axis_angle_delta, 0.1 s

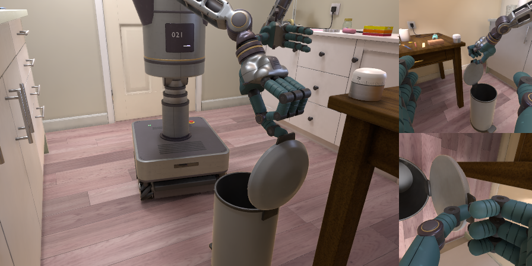R 990 137 695, 56 21 -80, 76 27 60, 0, tips 0 1 232, 37 18 173, 0 18 173, -37 18 173. L 480 395 898, 94 -32 -7, -32 -95 -3, 202, tips 0 120 232, 37 -117 234, 0 -117 234, -37 -117 234. Camera 1681 -298 1014, -89 24 -39, 26 97 2

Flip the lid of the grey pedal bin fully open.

right position: 0.7 0.1 -0.2; rotation: 0.12 -0.99 -0.09 0.8; thumb: 0.0 -0.1 0.0; index: 0.0 0.0 0.0; middle: 0.0 0.1 0.0; ring: 0.0 0.0 0.0
left position: 0.0 0.0 0.0; rotation: 0.30 -0.85 -0.44 0.1
